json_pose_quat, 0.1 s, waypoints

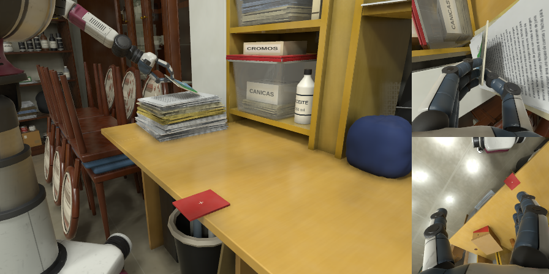R 452 -188 465, 0 0 -100, 0 100 0, 126, tips 0 -75 145, 23 74 147, 0 74 147, -23 74 147. L 248 681 230, 76 28 -58, -54 -20 -82, 0, tips 0 9 144, 23 -4 146, 0 -6 145, -23 -7 145. Camera 631 -498 362, -18 93 -32, 98 18 -2
{"right": {"position": [0.452, -0.188, 0.465], "rotation": [0.000, -0.001, -1.000, -0.001], "gripper": 0.126, "thumb": [0.000, -0.075, 0.145], "index": [0.023, 0.074, 0.147], "middle": [0.000, 0.074, 0.147], "ring": [-0.023, 0.074, 0.147]}, "left": {"position": [0.248, 0.681, 0.230], "rotation": [0.377, -0.730, 0.507, -0.262], "gripper": 0.000, "thumb": [0.000, 0.009, 0.144], "index": [0.023, -0.004, 0.146], "middle": [0.000, -0.006, 0.145], "ring": [-0.023, -0.007, 0.145]}}

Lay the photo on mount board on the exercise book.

{"right": {"position": [0.452, -0.187, 0.464], "rotation": [0.000, -0.001, -1.000, 0.000]}, "left": {"position": [0.235, 0.680, 0.193], "rotation": [0.379, -0.725, 0.509, -0.268], "thumb": [0.000, -0.014, 0.132], "index": [0.023, 0.010, 0.139], "middle": [0.000, 0.005, 0.140], "ring": [-0.023, 0.005, 0.140]}}
